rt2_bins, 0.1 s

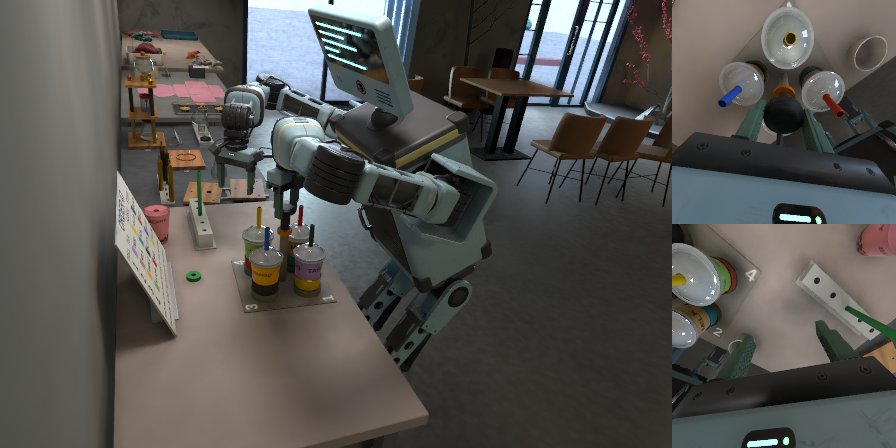R 453 -215 203, 1 0 -100, 75 -66 1, 85. L 365 3 224, 0 0 -100, -83 -56 0, 49. Base. Camera 715 1095 784, -37 -81 -46, -93 37 10

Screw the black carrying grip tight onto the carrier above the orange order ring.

0 128 128 128 128 128 128 59 128 128 128 128 126 88 149 128 128 128
